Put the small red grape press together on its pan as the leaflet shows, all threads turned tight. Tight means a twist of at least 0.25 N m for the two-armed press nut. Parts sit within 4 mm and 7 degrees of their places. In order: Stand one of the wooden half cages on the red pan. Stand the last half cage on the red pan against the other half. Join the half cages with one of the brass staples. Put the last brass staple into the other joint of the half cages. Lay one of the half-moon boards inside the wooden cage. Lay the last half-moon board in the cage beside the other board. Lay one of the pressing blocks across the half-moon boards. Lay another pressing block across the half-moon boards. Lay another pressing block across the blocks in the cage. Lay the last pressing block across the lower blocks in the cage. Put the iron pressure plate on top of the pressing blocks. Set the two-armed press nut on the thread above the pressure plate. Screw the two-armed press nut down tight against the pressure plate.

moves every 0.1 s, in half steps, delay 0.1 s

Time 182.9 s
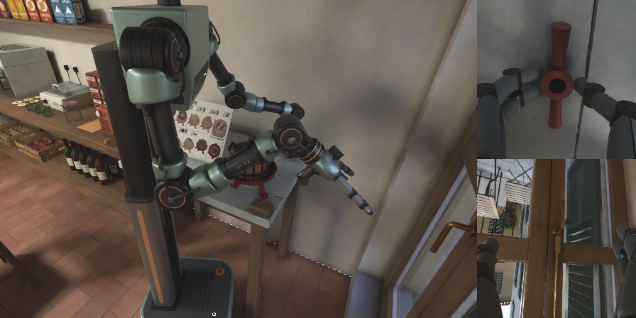C532 R575604379578562491505508600126t500425646i512574647m488574647e461608384 L571679550500600500447500415035t500527646i512474647m488475647e497596536

Lt500499500i500505500m500505500
Lt500501500i500505500m500505500
Li500505500m500505500
Lt500495499i500503499m500502499
Lt500484495i500508497m500508497
Lt500476491i500514495m500513495
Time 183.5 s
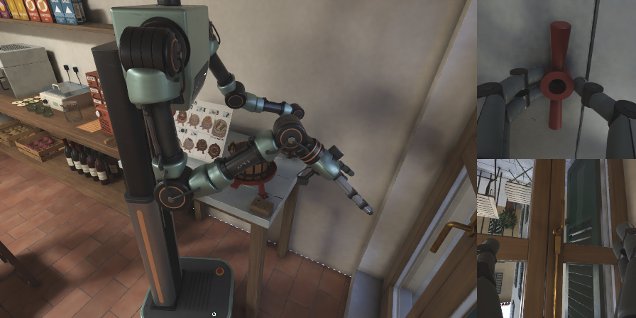C532 R575604379578562491505508600126t500425646i512574647m488574647e461608384 L571679551500600500447500415028t500525645i512480647m488480646e497596536

Lt500476490i500517494m500516494
Lt500476490i500518493m500517493
Lt500477491
Lm500517494
hold
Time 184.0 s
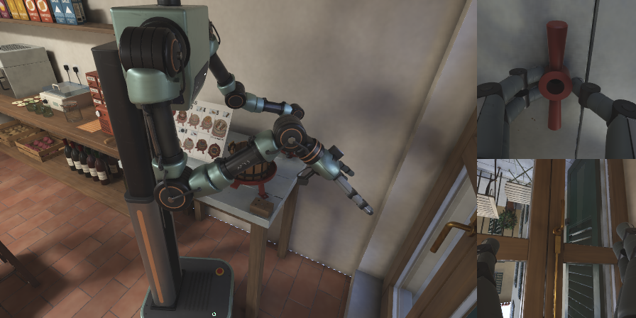C532 R575604379578562491505508600126t500425646i512574647m488574647e461608384 L571679551500600500447500415026t500523645i512480646m488480646e497596536

L499496498t500483494i500514495m500513496
Lt500484495i500513496m500512497
Lm500512496
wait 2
L499490498
L497484499
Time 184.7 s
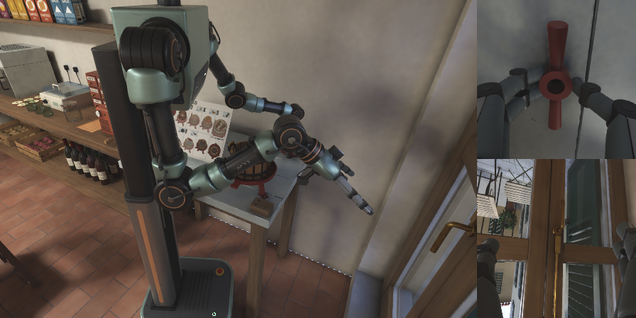C532 R575604379578562491505508600126t500425646i512574647m488574647e461608384 L571679550500600500447500415026t500523645i512480647m488480646e497596536

L497470499
L493454500
L481424503t500481493i500515495m500513496
L466400503t500479492i500517494m500515495
L456380502t500477490i500518493m500517494
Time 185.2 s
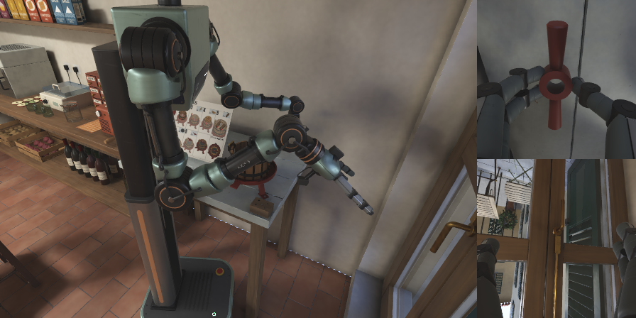C532 R575604379578562491505508600126t500425646i512574647m488574647e461608384 L568664551500600500447500415026t500523645i512480647m488480646e489597542

L452370503498498501500
L450364504
L450368504i500519493
L452372503
L458388501
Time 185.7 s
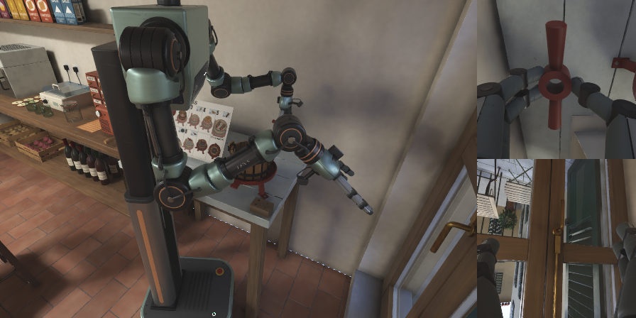C532 R575604380578562491505508600126t500425646i512574647m488574647e461608384 L557634551500600500447500415025t500522645i512479647m488480646e480592557

L468416502
L479446501
L488472500
L494488499500500500500
hold
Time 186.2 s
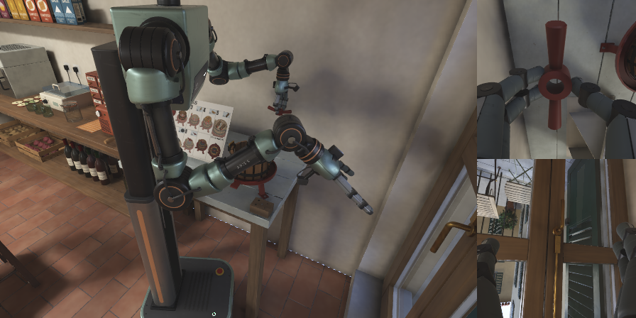C532 R575604380578562491505508600126t500425646i512574647m488574647e461608384 L551619552500600500447500415025t500522645i512479647m488480646e477580571

hold
hold
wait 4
B499498500
B495490500
B489479500
